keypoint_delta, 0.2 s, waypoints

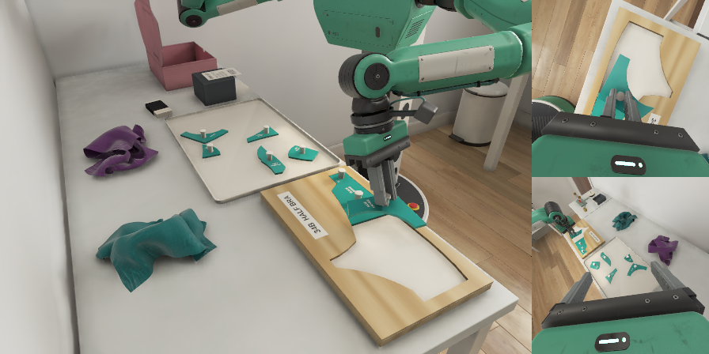R -132 119 1084, -4 64 -77, -99 7 10, 110. L 195 413 542, 21 94 -28, -80 0 -60, 15. Base. Camera 501, -2 56 83, 100 3 0

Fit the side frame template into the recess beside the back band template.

R500500500 L510508487511501506500501505 B500500500
